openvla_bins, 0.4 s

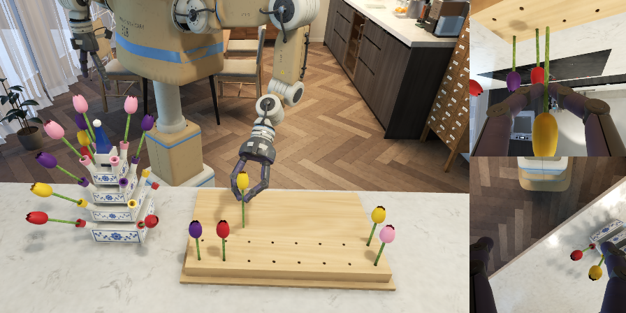R -439 -244 1004, 0 82 58, 73 39 -56, 126, tips 0 -74 146, 0 74 147. L 23 95 767, -30 92 -27, 93 20 -32, 1, tips 0 7 146, 0 -10 147. Base. Camera 714, 0 -82 -57

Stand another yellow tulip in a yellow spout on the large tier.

128 128 128 128 128 128 255 128 128 128 128 128 128 64 95 153 104 163 165 0 128 128 128 128 128 128 128 128 128
